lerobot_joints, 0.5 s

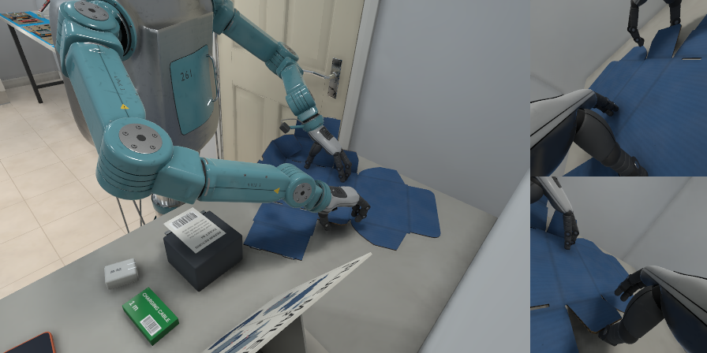R joints 66 44 -89 84 62 -17 17, 569 -157 36, 16 23 -96, 79 55 27, 57, tips 14 10 124, 21 83 125, 4 83 125. L joints 56 28 -80 98 22 -64 61, 498 66 15, 4 0 -100, -96 28 -4, 96, tips 15 13 123, 21 -106 124, 4 -107 125. Torso joints 362. Base. Camera 550 -751 555, -23 78 -58, 95 30 3
{"right_j1.pos": 66.5, "right_j2.pos": 43.9, "right_j3.pos": -89.1, "right_j4.pos": 84.1, "right_j5.pos": 62.2, "right_j6.pos": -17.0, "right_j7.pos": 16.8, "right_grip.pos": 60, "right_thumb_x.pos": 14.5, "right_thumb_y.pos": 10.4, "right_thumb_z.pos": 124.0, "right_index_x.pos": 21.2, "right_index_y.pos": 83.0, "right_index_z.pos": 125.5, "right_middle_x.pos": 4.0, "right_middle_y.pos": 82.7, "right_middle_z.pos": 125.5, "left_j1.pos": 56.2, "left_j2.pos": 28.2, "left_j3.pos": -79.7, "left_j4.pos": 98.1, "left_j5.pos": 21.7, "left_j6.pos": -64.0, "left_j7.pos": 61.0, "left_grip.pos": 100, "left_thumb_x.pos": 15.3, "left_thumb_y.pos": 12.9, "left_thumb_z.pos": 122.7, "left_index_x.pos": 21.3, "left_index_y.pos": -105.6, "left_index_z.pos": 124.1, "left_middle_x.pos": 4.1, "left_middle_y.pos": -107.0, "left_middle_z.pos": 125.2, "t1.pos": 362.4, "forward.pos": 0.0, "left.pos": 0.0, "turn_left.pos": 0.0}

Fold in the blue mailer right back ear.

{"right_j1.pos": 60.3, "right_j2.pos": 33.7, "right_j3.pos": -74.8, "right_j4.pos": 90.8, "right_j5.pos": 31.0, "right_j6.pos": -42.2, "right_j7.pos": 44.2, "right_grip.pos": 60, "right_thumb_x.pos": 15.7, "right_thumb_y.pos": 10.9, "right_thumb_z.pos": 125.0, "right_index_x.pos": 21.1, "right_index_y.pos": 83.3, "right_index_z.pos": 125.4, "right_middle_x.pos": 4.0, "right_middle_y.pos": 82.9, "right_middle_z.pos": 125.5, "left_j1.pos": 55.5, "left_j2.pos": 27.8, "left_j3.pos": -80.2, "left_j4.pos": 96.5, "left_j5.pos": 21.8, "left_j6.pos": -62.9, "left_j7.pos": 61.0, "left_grip.pos": 93, "left_thumb_x.pos": 18.3, "left_thumb_y.pos": 3.4, "left_thumb_z.pos": 124.7, "left_index_x.pos": 21.2, "left_index_y.pos": -105.9, "left_index_z.pos": 124.7, "left_middle_x.pos": 4.6, "left_middle_y.pos": -101.7, "left_middle_z.pos": 127.0, "t1.pos": 361.7, "forward.pos": 0.0, "left.pos": 0.1, "turn_left.pos": 0.0}
